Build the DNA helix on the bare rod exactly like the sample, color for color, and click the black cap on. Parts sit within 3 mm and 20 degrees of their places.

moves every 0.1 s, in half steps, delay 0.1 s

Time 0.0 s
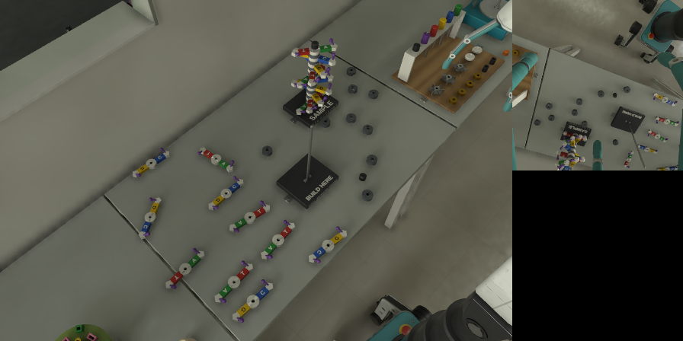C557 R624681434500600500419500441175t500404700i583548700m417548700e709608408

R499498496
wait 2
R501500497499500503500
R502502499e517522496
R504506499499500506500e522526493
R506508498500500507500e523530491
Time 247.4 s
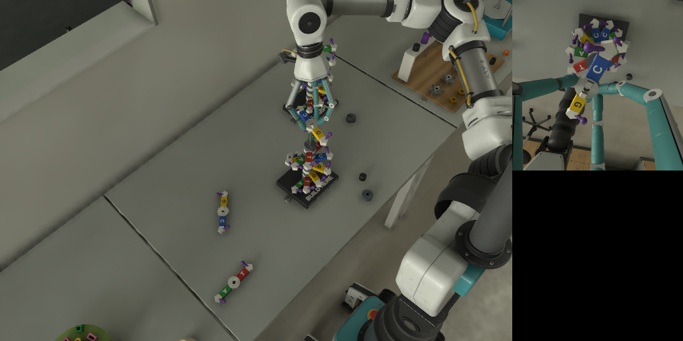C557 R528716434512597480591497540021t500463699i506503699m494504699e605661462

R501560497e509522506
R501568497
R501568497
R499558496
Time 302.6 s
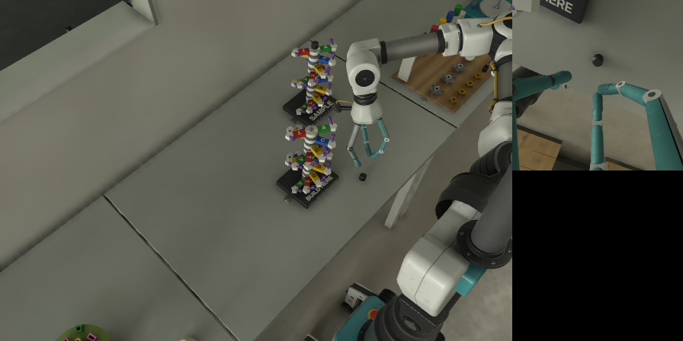C557 R570764437518596477579500561028t500453699i506503700m494503700e644677460

R508570497
R503548498
R501528497
R501516497
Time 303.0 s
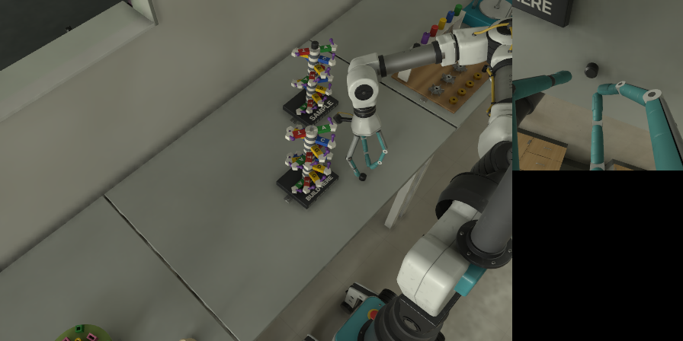C557 R571776437518595476581500559028t500453699i506503700m494503700e644682461

hold
R501502497
hold
hold
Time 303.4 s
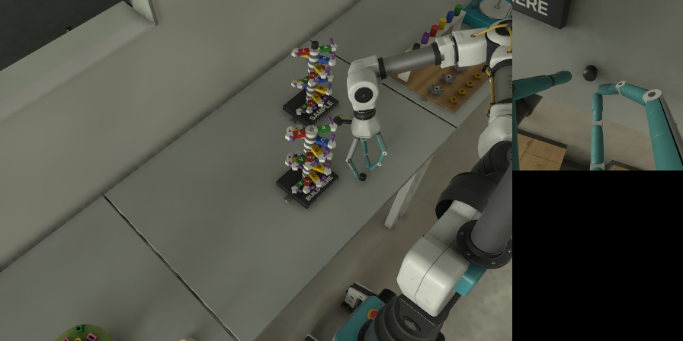C557 R571777437518595476581500559028t500453699i506503700m494503700e643683461

hold
R497504495
R494510495498500501500
R493520493
R494526495
R495530496
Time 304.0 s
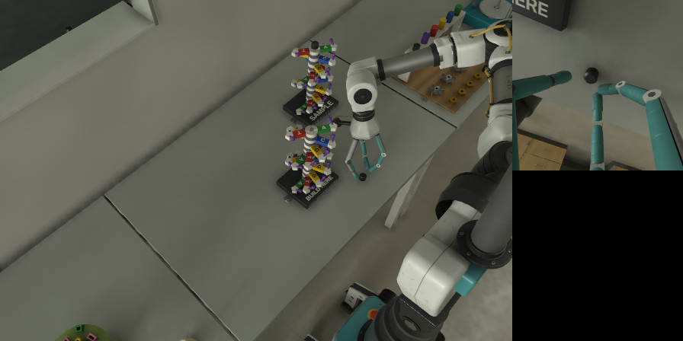C557 R571779436517595476581500559028t500453699i506503700m494503700e643683461

R498528497
R499522496
R501516497
hold
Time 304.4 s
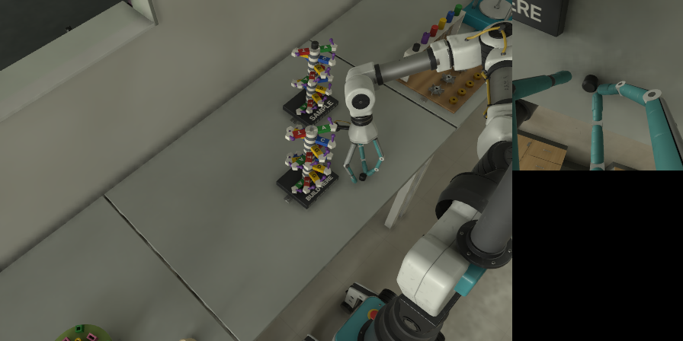C557 R570784436517595475581500559028t500453699i506503700m494503700e641685461

hold
hold
hold
Rt500514500
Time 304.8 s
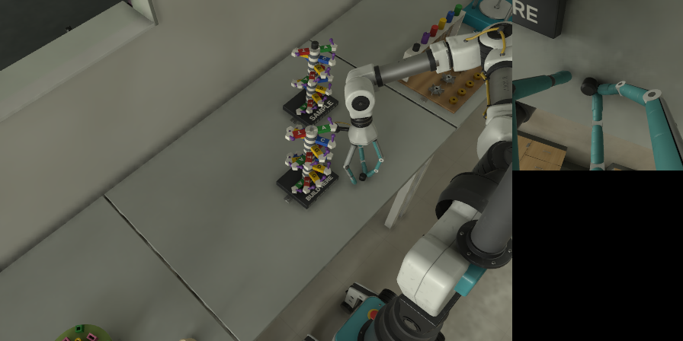C557 R570785436517595475581501559028t500453699i506503700m494503700e641686461

Rt500515501
Rt500515500
Rt500511500
hold
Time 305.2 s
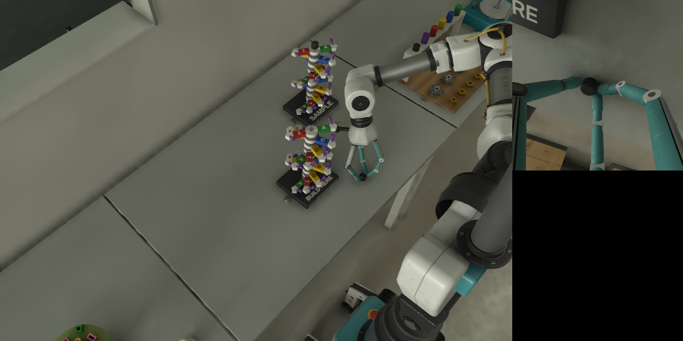C557 R570785436517595475581501559016t500470700i506503700m494503700e641686461

Rt500506500
Rt500508499
Rt500509498i499497499m501497499
Rt500510498i499495499m502496499
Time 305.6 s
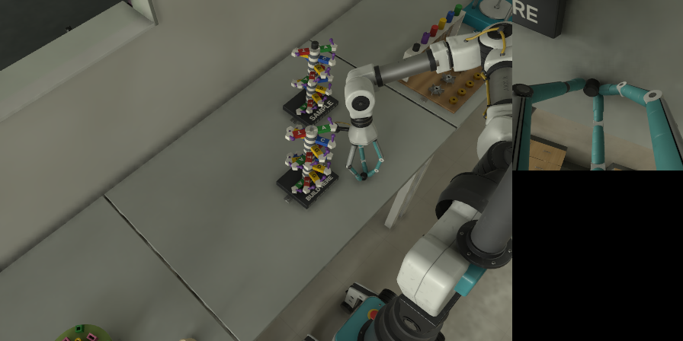C557 R570785436517595475581501559015t500475700i506505700m494505700e641686461

Rt500509497i498493498m503494498
Ri498491498m503492498
hold
hold
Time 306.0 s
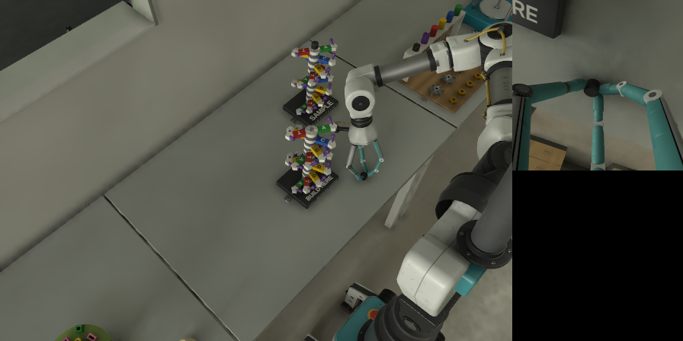C557 R570785436517595475581501559014t500475699i506504700m494504700e641686461

R499478498
R499456498
R498420504500502500500e518470495
R496392508500504500500
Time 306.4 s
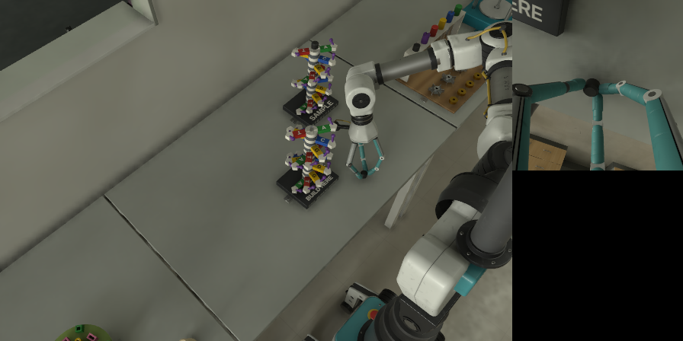C557 R570782436517595475581501559014t500475699i507503700m494504700e642685461

R493366515500506500500
R491352518500506500500
R488344518502508499500
R484342516501508497500e502452496
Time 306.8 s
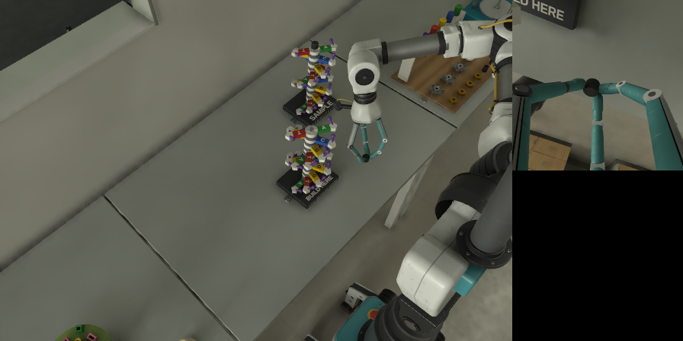C557 R569761439516596475583501556014t500475699i507503700m494504700e645679460

R476340507501508497500
R467342498499508498500
R453348481499508498500
R438356470500510500500e442438504
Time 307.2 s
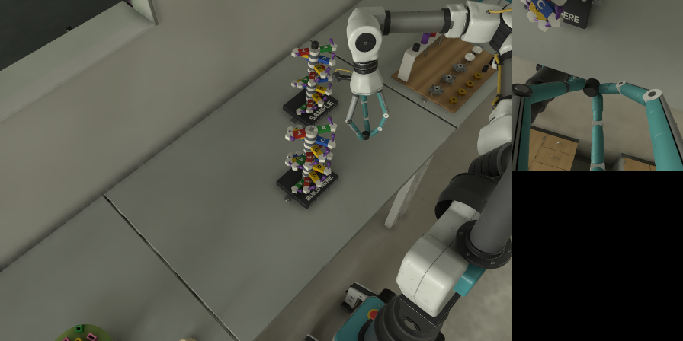C557 R565736441515595474585500552014t500475699i507503700m494504700e643671460

R418370462500510500500
R401386459500510500500
R387412463499508498500
R380436471499506498500
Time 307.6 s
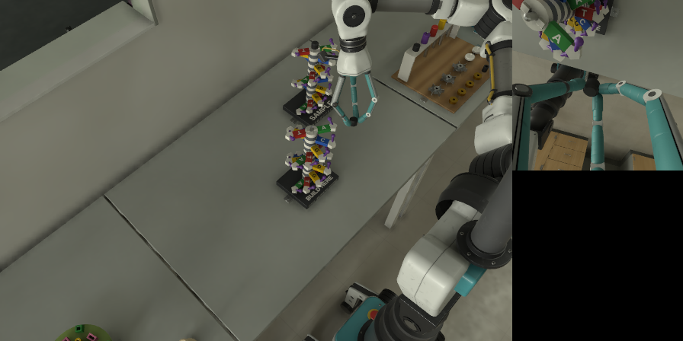C557 R552716435514595474588500547014t500475699i507503700m494504700e631661461

R390464478500506500500
R408486483
R433500488
R454504490e461492496
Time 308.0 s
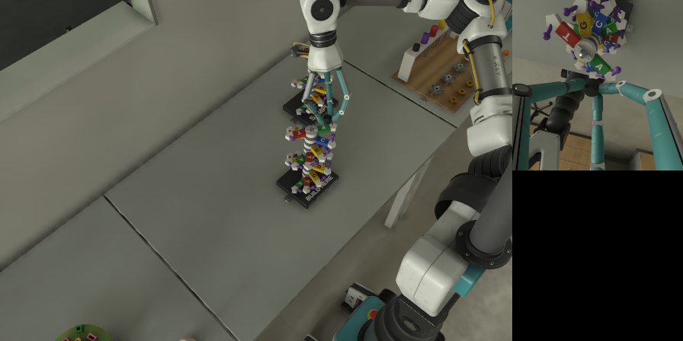C557 R535710432514595473589500545014t500475699i507503700m494504700e613655460

R471504493e479496498
R482504495
hold
hold
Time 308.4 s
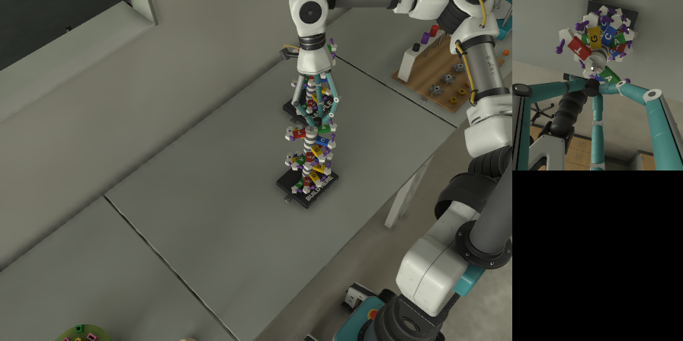C557 R530711432513595473590500545014t500475699i507503700m494504700e608654460

hold
hold
R494498499
R488502503499500498500
R485504506
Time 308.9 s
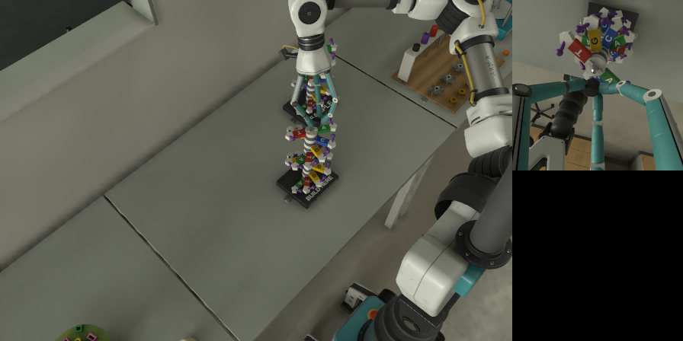C557 R529711432513595473590500545014t500475699i507503700m494504700e607654460

R485506506
R488508503
R493508500
R497510499
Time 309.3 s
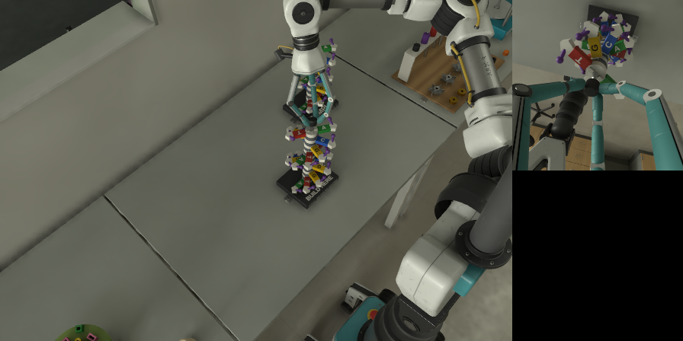C557 R527713433514595472589500545014t500475699i507503700m494504700e605655460

R499512498
R501514497
R501514497
R501514497500500500500
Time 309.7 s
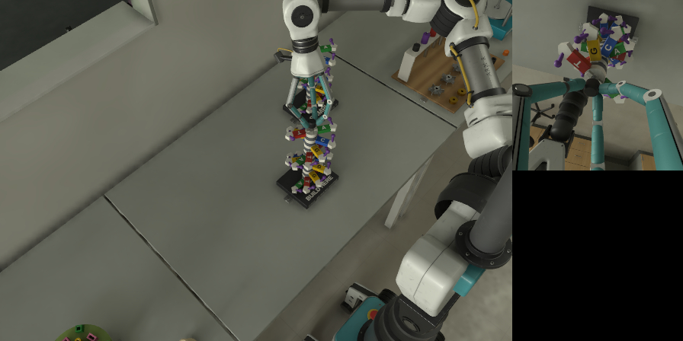C557 R527715433514595472590500545014t500475699i507503700m494504700e605656460

R501512497
hold
R499504496
hold
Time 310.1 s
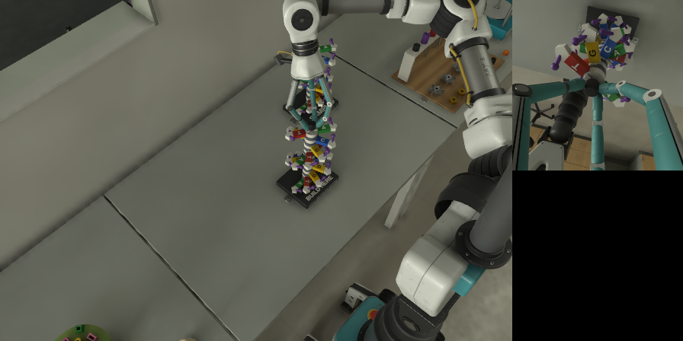C557 R527717433514595472590500545014t500475699i507503700m494503700e605657460

hold
hold
Rt500486500i498500499m501499500
Ri496500499
Rt500485500i496500499m501499499
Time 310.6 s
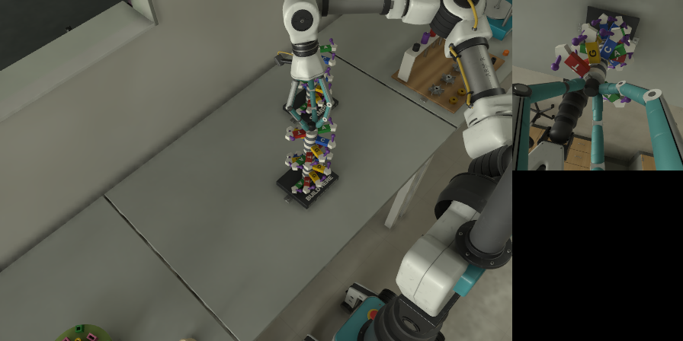C557 R527717433514595472590500545015t500472699i507503700m494503700e605657460

Ri496499499m502498499
Rt500499500m503498498
Rt500503500i497497499m504498498
Ri501499500m501500500
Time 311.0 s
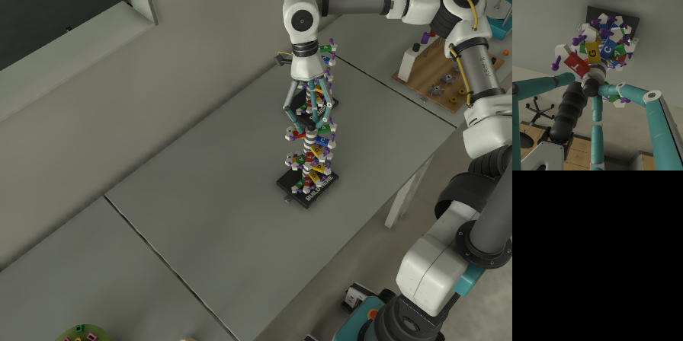C557 R527717433514595472590500545024t500458699i505504699m493503700e605657460

Rm502500500
Ri501499500m503500500
Ri501497499m503499499
Rm503498499
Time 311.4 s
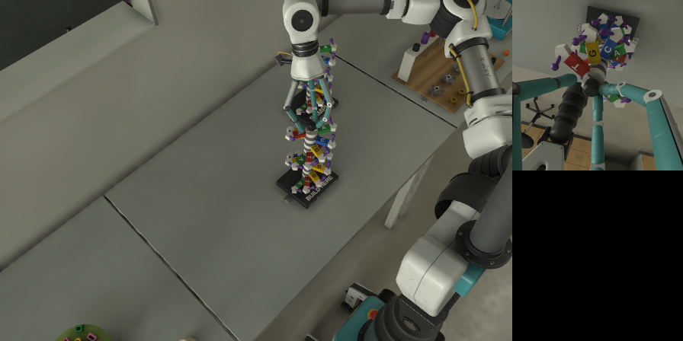C557 R527717433514595472590500545023t500461699i506504700m494504700e605657460

Ri499496499m503497498
Ri497496499m502496498
Ri495497500m501495499
hold
